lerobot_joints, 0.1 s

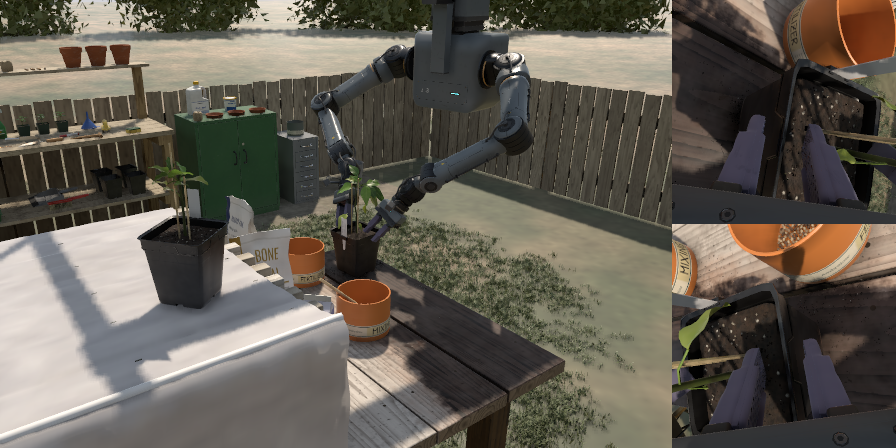R joints 51 41 -93 97 -17 -33 -56, 507 -94 1082, 51 35 -79, -5 -90 -43, 34. L joints 60 35 -105 92 -12 -24 -51, 515 49 1080, 46 -46 -76, -4 -86 50, 34. Torso joints 753. Base. Camera 1907 1279 1839, -66 -66 -36, -71 71 0
{"right_j1.pos": 51.1, "right_j2.pos": 40.9, "right_j3.pos": -93.1, "right_j4.pos": 97.0, "right_j5.pos": -17.4, "right_j6.pos": -33.1, "right_j7.pos": -56.1, "right_grip.pos": 36, "left_j1.pos": 60.0, "left_j2.pos": 34.9, "left_j3.pos": -105.4, "left_j4.pos": 91.9, "left_j5.pos": -12.3, "left_j6.pos": -23.7, "left_j7.pos": -51.5, "left_grip.pos": 36, "t1.pos": 753.5, "forward.pos": 0.0, "left.pos": 0.0, "turn_left.pos": 0.0}

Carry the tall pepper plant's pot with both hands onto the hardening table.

{"right_j1.pos": 50.9, "right_j2.pos": 40.2, "right_j3.pos": -93.2, "right_j4.pos": 95.9, "right_j5.pos": -16.9, "right_j6.pos": -32.7, "right_j7.pos": -56.5, "right_grip.pos": 36, "left_j1.pos": 59.8, "left_j2.pos": 34.3, "left_j3.pos": -105.3, "left_j4.pos": 90.9, "left_j5.pos": -12.1, "left_j6.pos": -23.3, "left_j7.pos": -51.7, "left_grip.pos": 36, "t1.pos": 753.5, "forward.pos": 0.0, "left.pos": 0.0, "turn_left.pos": 0.0}
